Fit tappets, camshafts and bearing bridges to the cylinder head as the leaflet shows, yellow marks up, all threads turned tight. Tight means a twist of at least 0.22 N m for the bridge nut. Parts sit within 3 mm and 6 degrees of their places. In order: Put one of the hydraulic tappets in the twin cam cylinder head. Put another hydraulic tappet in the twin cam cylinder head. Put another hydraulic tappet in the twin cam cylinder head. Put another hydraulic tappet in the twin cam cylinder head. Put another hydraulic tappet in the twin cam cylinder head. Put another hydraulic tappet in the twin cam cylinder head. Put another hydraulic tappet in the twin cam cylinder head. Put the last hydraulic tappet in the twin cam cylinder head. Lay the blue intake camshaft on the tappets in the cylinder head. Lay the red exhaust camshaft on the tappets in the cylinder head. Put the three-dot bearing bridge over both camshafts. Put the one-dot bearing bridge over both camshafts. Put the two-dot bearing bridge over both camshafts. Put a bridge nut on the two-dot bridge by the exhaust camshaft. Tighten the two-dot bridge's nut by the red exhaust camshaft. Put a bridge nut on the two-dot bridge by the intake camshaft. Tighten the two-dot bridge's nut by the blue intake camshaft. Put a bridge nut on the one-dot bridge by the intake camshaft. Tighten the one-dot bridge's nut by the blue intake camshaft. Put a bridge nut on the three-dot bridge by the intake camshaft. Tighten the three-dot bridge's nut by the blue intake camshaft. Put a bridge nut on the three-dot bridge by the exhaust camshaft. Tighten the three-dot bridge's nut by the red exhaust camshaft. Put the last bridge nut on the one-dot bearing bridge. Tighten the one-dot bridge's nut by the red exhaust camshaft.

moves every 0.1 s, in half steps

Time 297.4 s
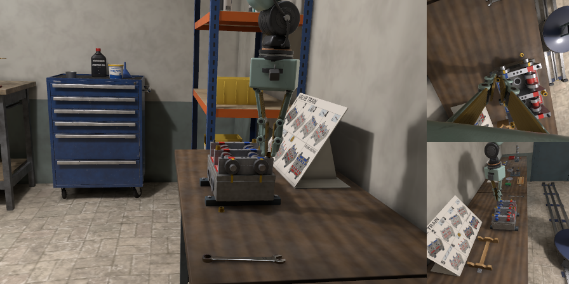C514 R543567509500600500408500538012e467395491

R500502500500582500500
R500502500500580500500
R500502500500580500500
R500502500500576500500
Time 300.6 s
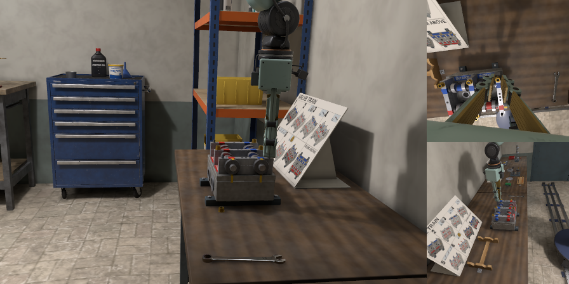C514 R543567509500600500495500400020e467394491

R500500500499418502500
R500500500499418502500
R502500501500416500500
R500500500500416500500
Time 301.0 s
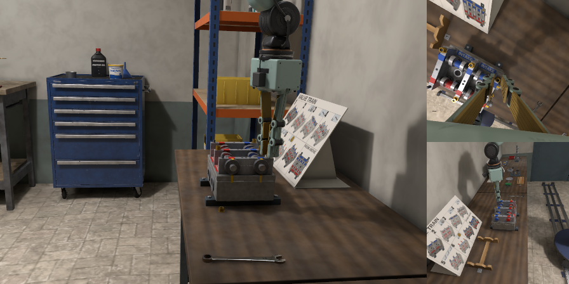C514 R543567509500600500554500416020e467395491

R500498500500418500500
R500500500500418500500
R500500500500416500500
R500500500500416500500
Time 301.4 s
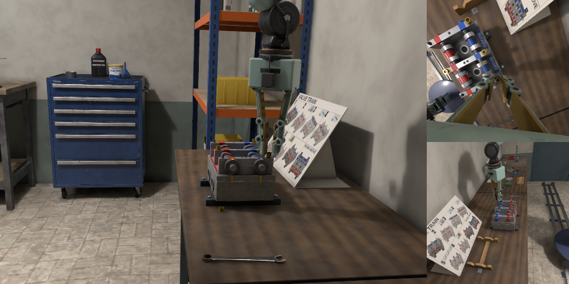C514 R543567509500600500593500462020e467395491

R500500500500416500500
R500500500500416500500
R500500500500416500500
R500500500500418500500
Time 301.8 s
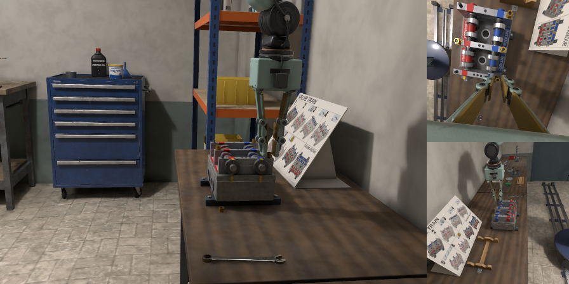C514 R543567509500600500597500523020e467395491

R500500500500418500500
R500500500500416500500
R500500500500416500500
R500500500500426500500
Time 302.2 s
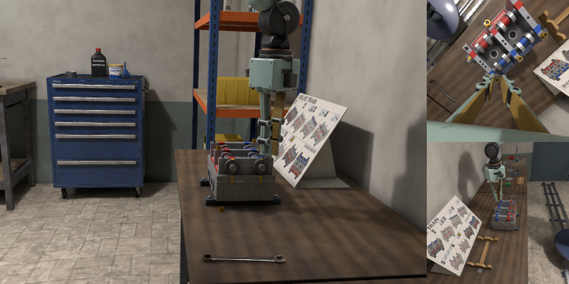C514 R543567509500600500571500570020e467395491

R500500500500458500500
hold
hold
R500500500500500500480
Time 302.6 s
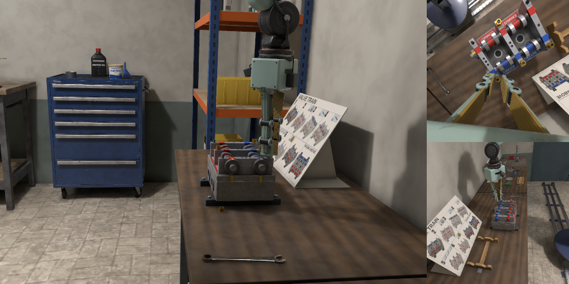C514 R543567509500600500557500582020e467395491

hold
hold
hold
hold
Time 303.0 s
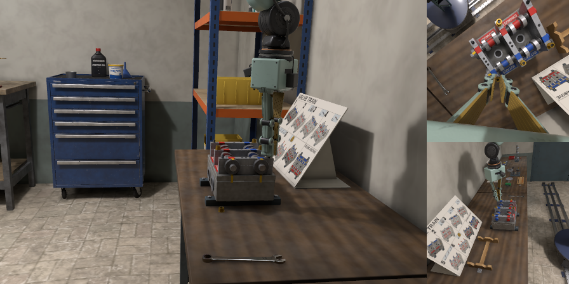C514 R543567509500600500557500582012e467395491

hold
R500500500500512500500
R500500500500542500500
R500500500500570500500
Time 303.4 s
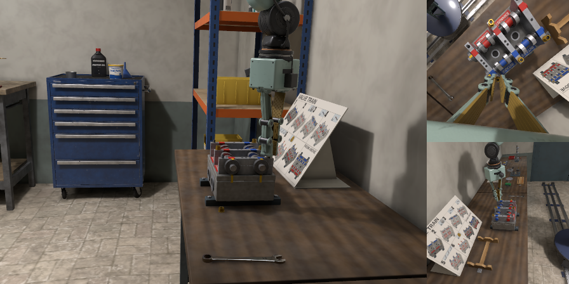C514 R543567509500600500572500569012e467395491

R500500500500582500500
R500500500500584500500
R500500500500584500500
R500500500500584500500
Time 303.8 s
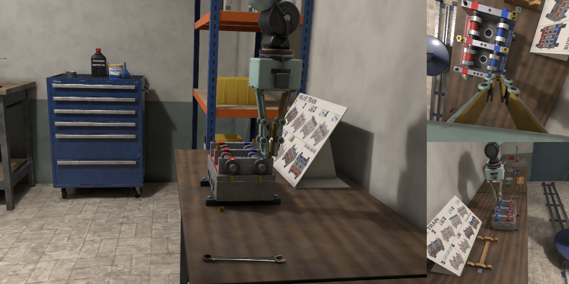C514 R543567509500600500599500514012e467395491

R500500500500582500500
R500500500500582500500
R500500500500584500500
R500500500500584500500
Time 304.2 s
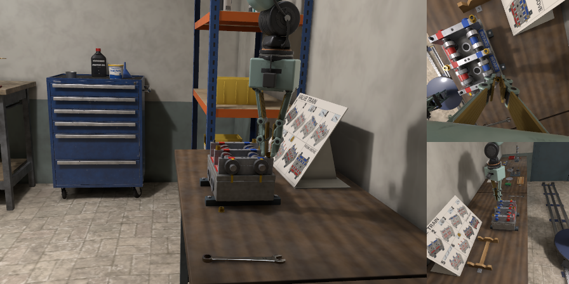C514 R543567509500600500592500461012e467395491

R500500500500584500500
R500500500500582500500
R500500500500582500500
R500500500500584500500
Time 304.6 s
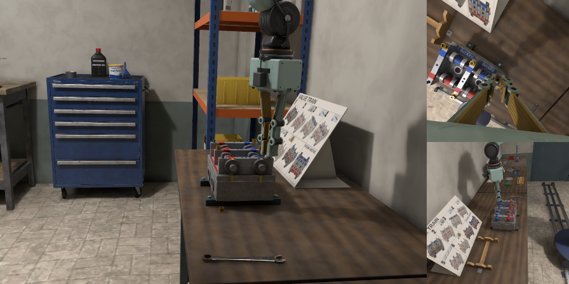C514 R543567509500600500546500411012e467395491

R500500500500584500500
R500500500500584500500
R500500500500584500500
R500500500500584500500
